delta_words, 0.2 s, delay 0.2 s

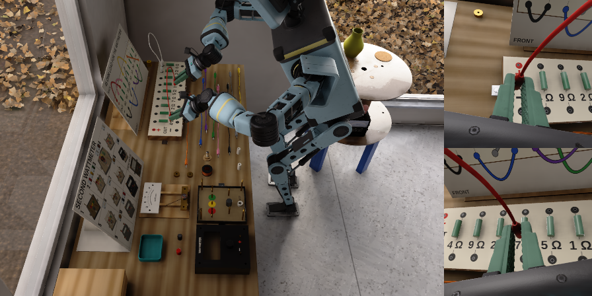R -151 1282 1576, -77 62 -16, -20 1 98, 10. L -151 1279 1334, -76 63 15, 19 0 98, 10. Base. Camera 1420, 3 74 67, 100 -4 0

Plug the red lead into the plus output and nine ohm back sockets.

R left 27 up 12 near 12 close 10 L left 33 down 8 away 11 cw 4 close 10 B500500500
